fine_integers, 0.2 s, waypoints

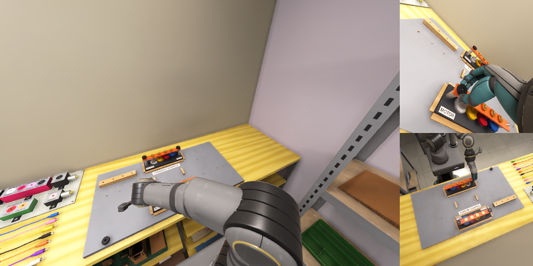R 405 169 94, 5 -1 -100, 99 -13 5, 15, tips 8 27 103, 21 54 105, 6 54 105. Base. Camera 20 122 624, 76 -35 -55, -42 -91 0
40491,16866,9401,23317,20465,556,1486,754,2693,10331,2053,5438,10456,593,5439,10490,0,0,0

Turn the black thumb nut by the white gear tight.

40481,16913,9479,24388,19130,525,17,1733,4784,9527,1810,4400,10150,491,4288,9972,3,-2,0
